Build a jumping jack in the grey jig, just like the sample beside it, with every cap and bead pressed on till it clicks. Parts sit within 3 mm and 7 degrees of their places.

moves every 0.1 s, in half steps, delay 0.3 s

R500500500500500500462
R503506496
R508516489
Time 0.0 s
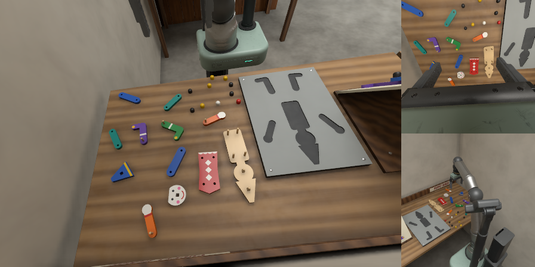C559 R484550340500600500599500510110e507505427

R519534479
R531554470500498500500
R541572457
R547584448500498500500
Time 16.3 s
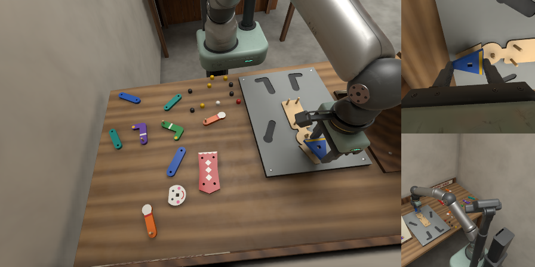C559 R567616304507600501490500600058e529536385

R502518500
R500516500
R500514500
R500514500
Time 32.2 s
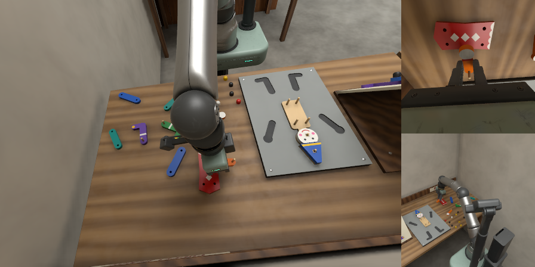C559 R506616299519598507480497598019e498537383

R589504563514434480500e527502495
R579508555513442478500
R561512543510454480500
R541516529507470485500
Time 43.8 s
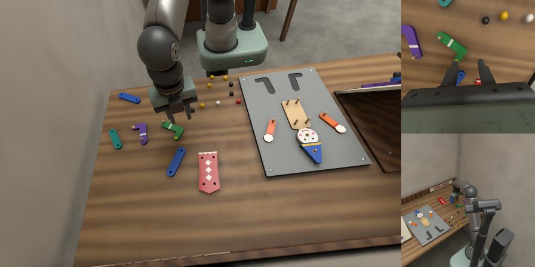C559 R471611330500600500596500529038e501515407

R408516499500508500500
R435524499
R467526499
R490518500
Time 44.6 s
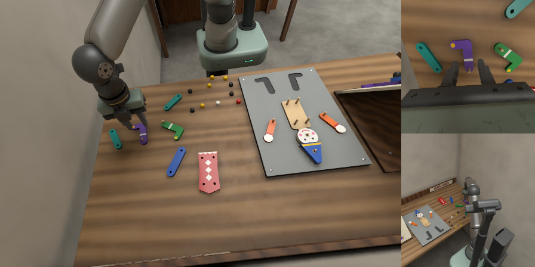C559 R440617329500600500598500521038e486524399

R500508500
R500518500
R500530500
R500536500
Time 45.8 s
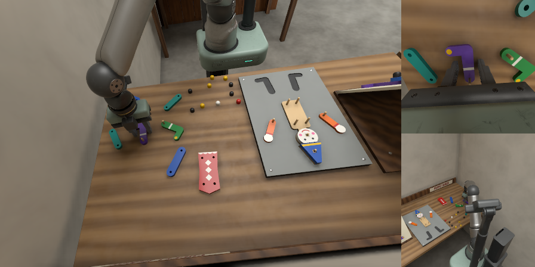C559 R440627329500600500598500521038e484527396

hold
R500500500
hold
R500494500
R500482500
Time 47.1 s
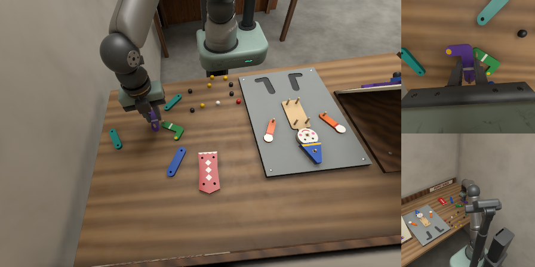C559 R456615335499600499598501521021e493517405

R611500545
R612500543
R613500544
R613500544
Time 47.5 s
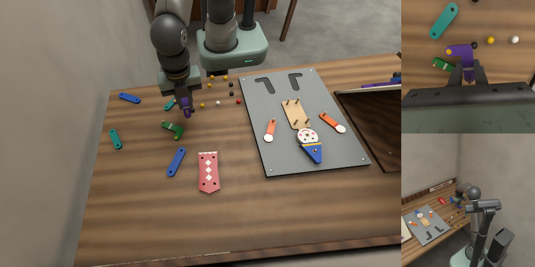C559 R480614346500600499598500520021e503509418

R612500543502502500500
R612500543
R612500543
R612500543
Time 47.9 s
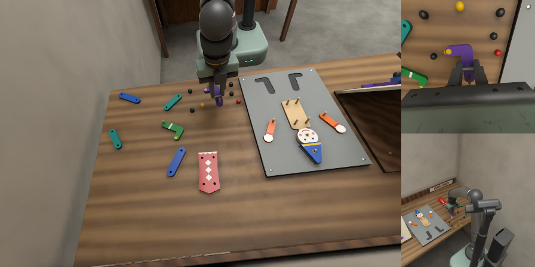C559 R506614356500600500598500520021e510504429

R608504543
R600510541
R585516534
R566524526
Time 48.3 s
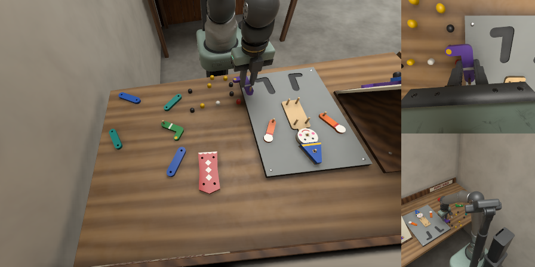C559 R527614364499600500598501519021e514503437

R542526515
R517522506
R504516501
hold
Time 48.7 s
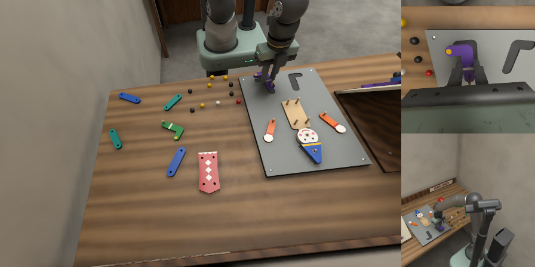C559 R548619373499600500598501519021e518503437

hold
hold
R500506500
R500514500
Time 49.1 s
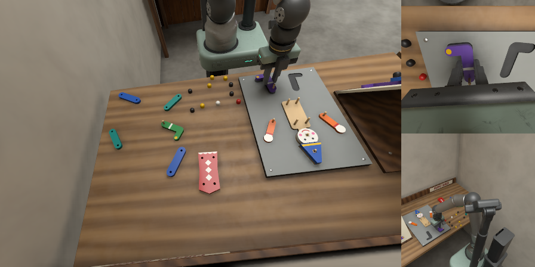C559 R549621373500600500598500519021e519503435

R500516500
R500514500
R500508500
hold
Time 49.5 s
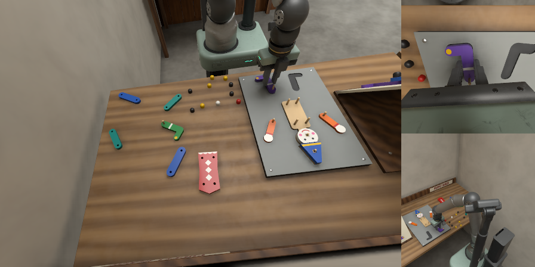C559 R549623373500600500598500519021e520504434

hold
R500500500500500500517
hold
hold
hold
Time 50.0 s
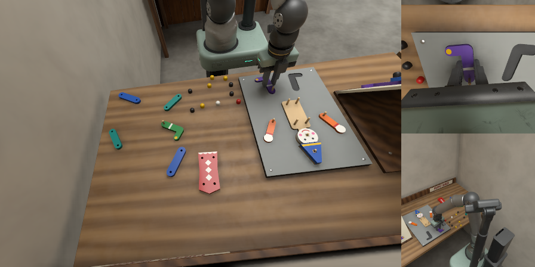C559 R549625373500600500598500519021e520504432

R500494500
R500484500
R487476493500496500500
R464472484500490500500
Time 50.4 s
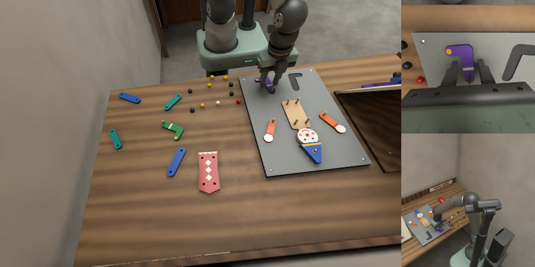C559 R549624373500600500598500519038e520504432

R440476473500482500500
R418484463500474500500
R405490454500470500500
R399494453500468500500
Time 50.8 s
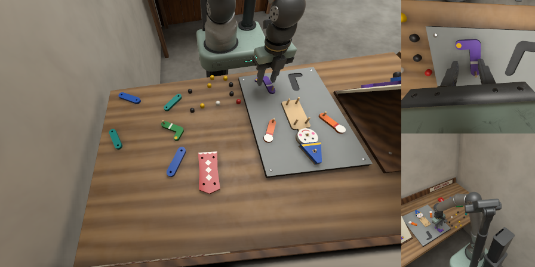C559 R543619370500600500597500524038e518503435

R398498452500466500500
R398500452500466500500
R398500452500466500500
R398500452500466502500
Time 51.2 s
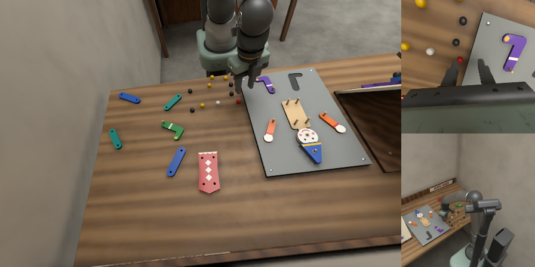C559 R525617362500600500590500543038e514504433

R398500452498466502500
R398502452498466500500
R397502454500466500500e471522453
R399500453500468502500
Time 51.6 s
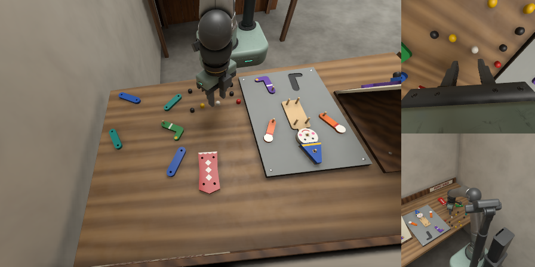C559 R499617350500600501574500568038e509506424

R409500457500470502500
R418500463500474500500
R441500471500480500500
R463500482498486502500
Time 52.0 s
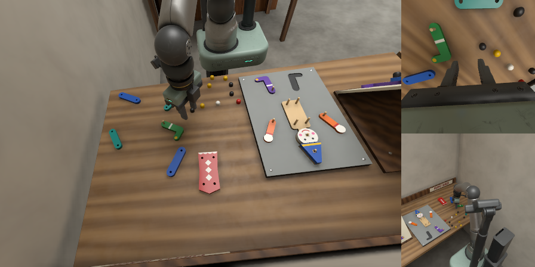C559 R477617339500600500554500584038e501511414

R481500492
R493500496500498500500
R498500500
hold
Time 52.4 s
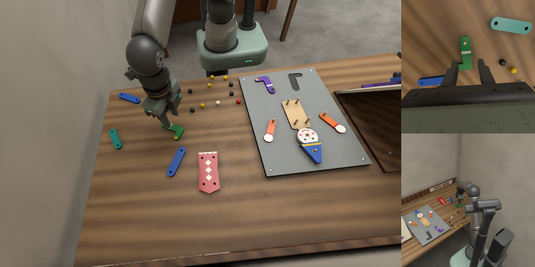C559 R465617334500600500542500591038e495515408

hold
R500508498
R500518498
R502530500
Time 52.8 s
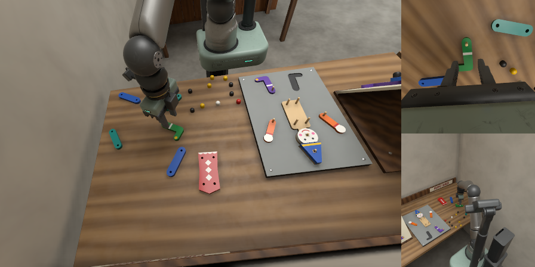C559 R464617333500600500542500591038e494516407

R502536500
R500534500
R500526500
R500518500
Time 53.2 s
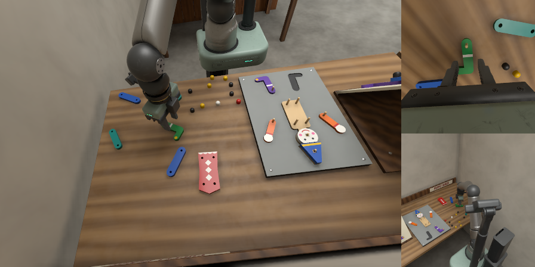C559 R465622333500600500542500591038e494517406

R500512500
hold
hold
hold
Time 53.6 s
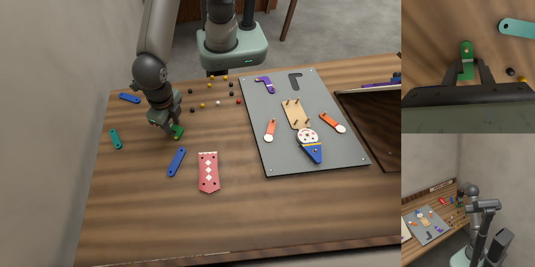C559 R465627333500600500542500591038e493519403

R500500500500502500462
hold
hold
hold
R500492500
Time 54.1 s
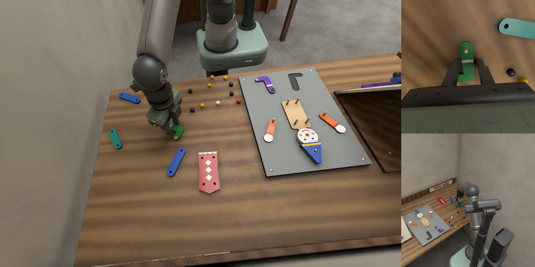C559 R465628333500600500542500591022e493519403

R500480500
R510464502500494500500
R527446510500486500500
R553440521500472500500
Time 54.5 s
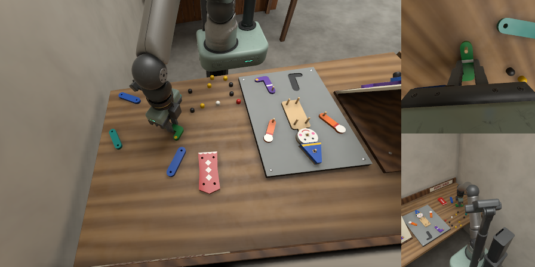C559 R465626333500600500543500591021e493519403

R583452533500454500500
R602470539500444500500
R610484541500442500500
R610494543500440500500
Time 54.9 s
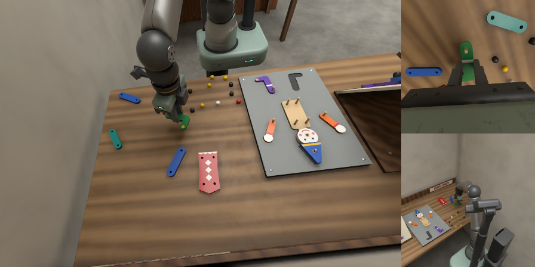C559 R471616336500600500531500595021e496514411

R612498543502438500500
R612500543502440500500
R612500543500440498500
R612500543500440498500
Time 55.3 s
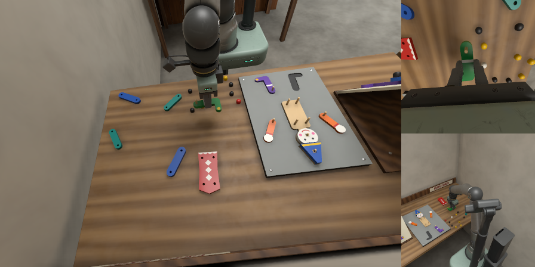C559 R498612346499600499481500598021e504507423

R612500543500440500500
R612500541500440500500
R612500543502440498500
R612502543502440498500
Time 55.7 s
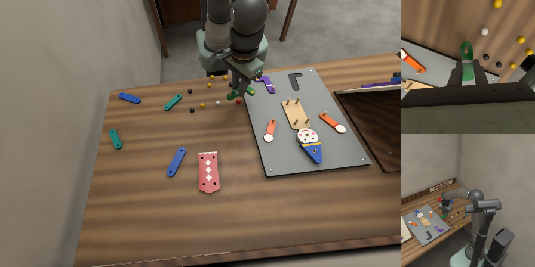C559 R523612356499600500438500579021e509504430

R612502543500440500500
R608506541500442500500
R600514539500446498500
R581524531500454498500
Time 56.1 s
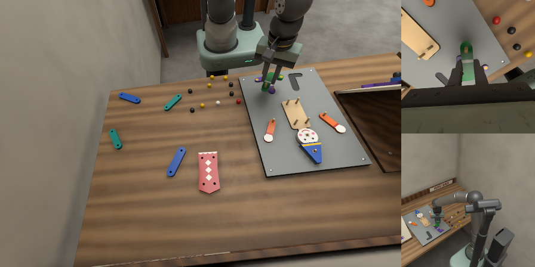C559 R548612366499600500409499542021e514503433

R559532522500468500500
R536534514500482500500
R515528507500492498500
R504516501
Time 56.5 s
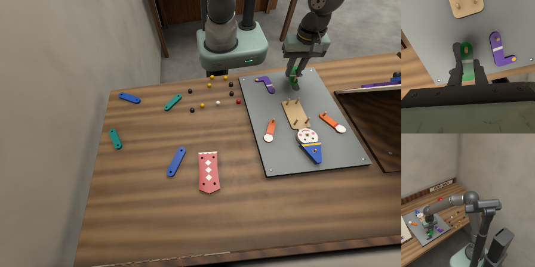C559 R568616374499600500400499505021e518505430

R500506500
hold
hold
hold
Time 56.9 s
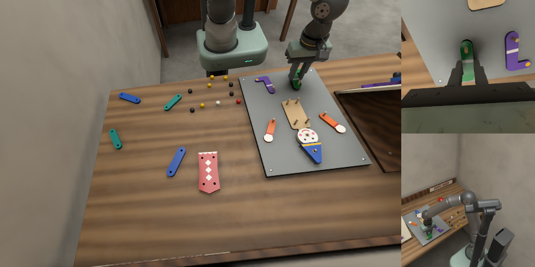C559 R571621375500600500400500499021e521506425

R498506500
R498514500
R500516500
R500514500
hold
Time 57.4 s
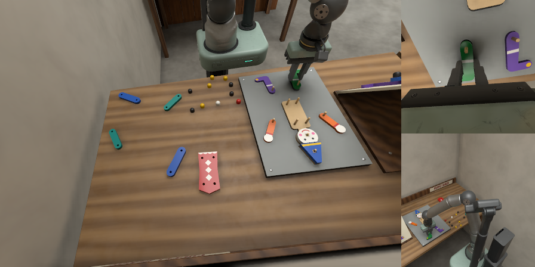C559 R571622375500600500400500499021e521506425

hold
hold
R500500500500500502517
hold
R500500500500500500500
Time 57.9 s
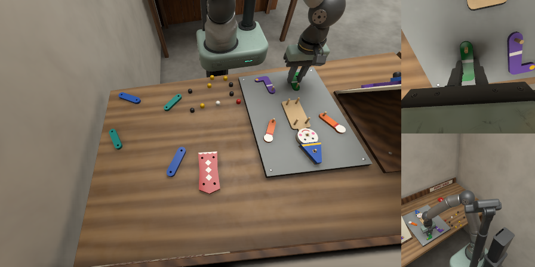C559 R571625375500600500400500499021e521507423

hold
R500494500
R500482500
R488468498500502500500
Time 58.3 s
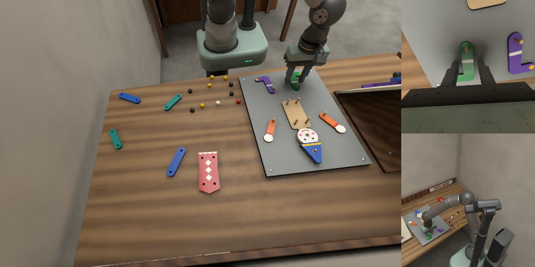C559 R571625375499600500400499499038e521507423

R464456495500506500500
R437458491500512500500
R406470489500516500500
R388482487500520500500
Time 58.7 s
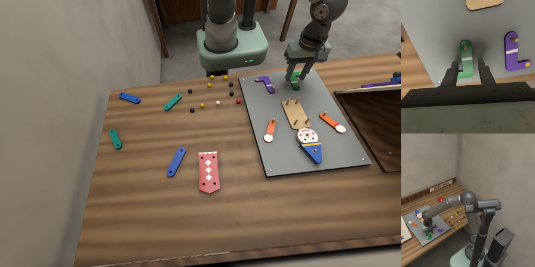C559 R571622375499600500400499499038e520506426

R382490486500522500500
R383498484500522500500
R383500484502522500500
R383500484502520502500
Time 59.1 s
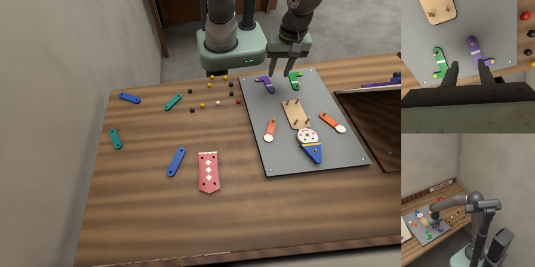C559 R551614373500600499401500511038e515503437

R382500486500520502500
R382500486500522500500
R382500486500522500500
R381500484500520502500
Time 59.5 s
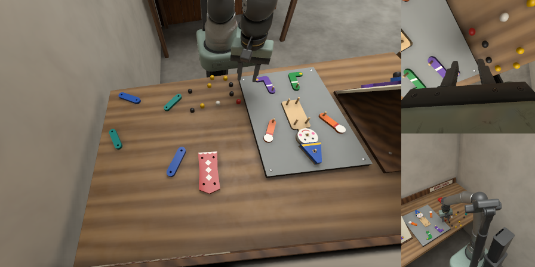C559 R524613369500600500404500528038e511502441

R381500484500522502500
R383502484500522500500
R383504484500520500500
R391506486500520502500
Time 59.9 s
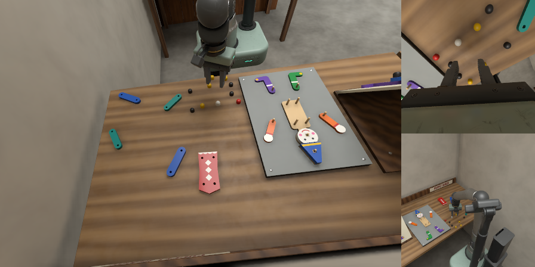C559 R501613366500600500409500542038e506502439

R404510488500518502500
R430514492500512502500
R462520494500506500500
R486516497
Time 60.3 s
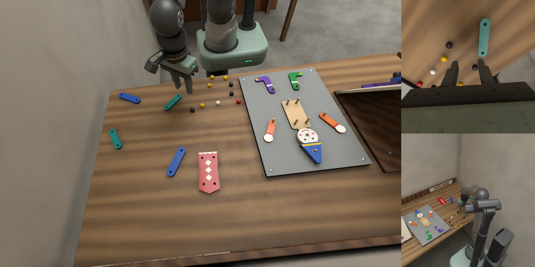C559 R472614362500600500418500557038e499504432

R496508499
hold
hold
hold
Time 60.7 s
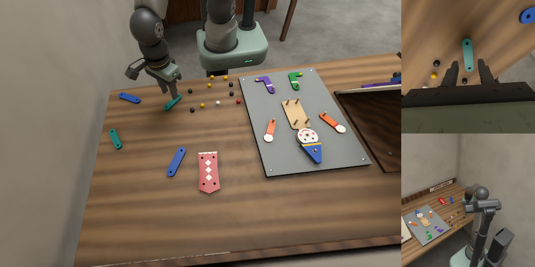C559 R462618361501600500422500562038e494507427

R502508500
R502518500
R500528500500502500500
R500536500
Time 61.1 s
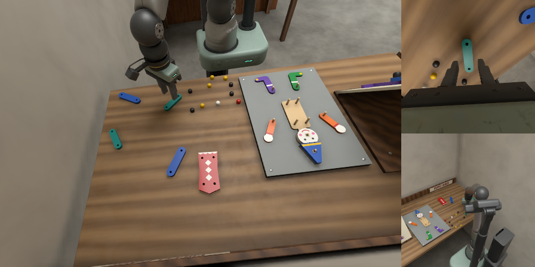C559 R462618361500600500422500562038e494507427

R502534500
R502526500
R500516500
R500510500
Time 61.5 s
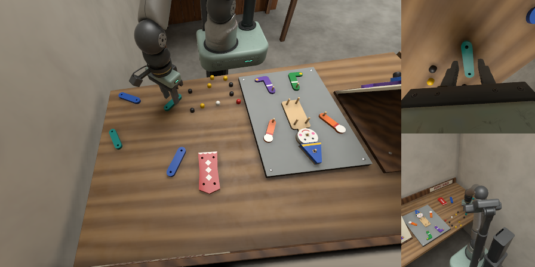C559 R462625361500600500422500563038e493508424

R500506502
hold
hold
hold
